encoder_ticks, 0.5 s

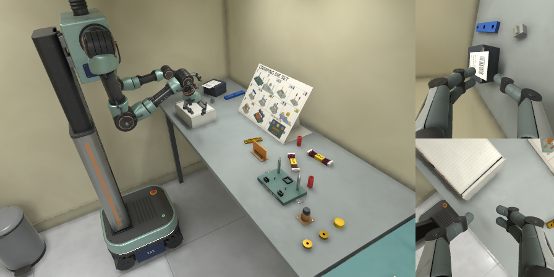R joints -3 -3 119 12 -100 39, 443 -169 141, 27 25 -93, 80 -59 8, 40, tips 0 -29 145, 12 28 146, -12 28 146. L joints 1 -5 93 -10 -37 17, 618 225 116, 84 6 -54, -52 -21 -83, 32, tips 0 25 145, 12 -24 146, -12 -24 147. Torso joints 820. Base. Camera 18 -1342 815, 31 77 -56, 90 -42 -9
2012,2016,3403,2184,914,2487,40,0,-29,145,12,28,146,-12,28,146,2057,1995,3110,1930,1626,2239,32,0,25,145,12,-24,146,-12,-24,147,820,0,0,2048

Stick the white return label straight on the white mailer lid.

2012,2016,3403,2185,915,2487,39,0,-29,145,12,28,146,-12,28,146,2070,1998,3080,1919,1650,2237,32,0,25,146,12,-24,146,-12,-24,147,820,0,0,2048
